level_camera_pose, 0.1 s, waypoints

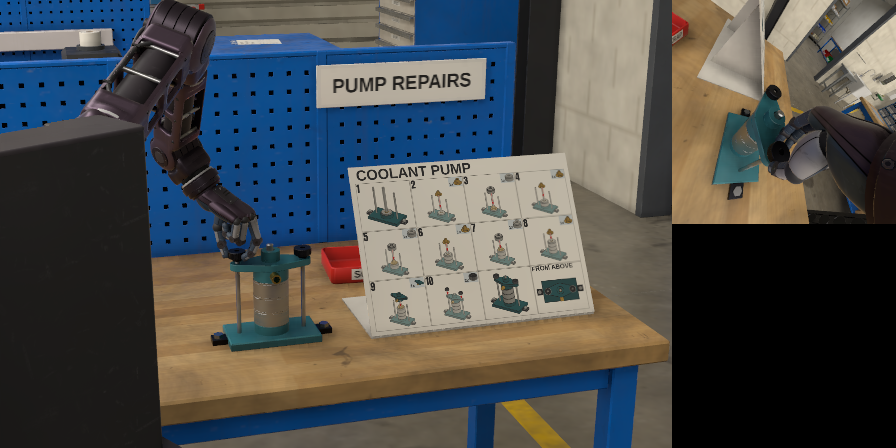R -166 553 1629, 0 100 0, 96 0 -26, 23, tips 11 20 104, 20 56 105, 5 55 104, -8 34 50, -18 33 45. Base. Camera 712, 0 30 96, 100 0 0
R459638657500600500596500474023t500500500i500500500m500500500r500500500l500500500 B500500500

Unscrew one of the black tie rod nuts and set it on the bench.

R459638657500600500579500561008t503522494i499491498m500492497r500501498l500501499
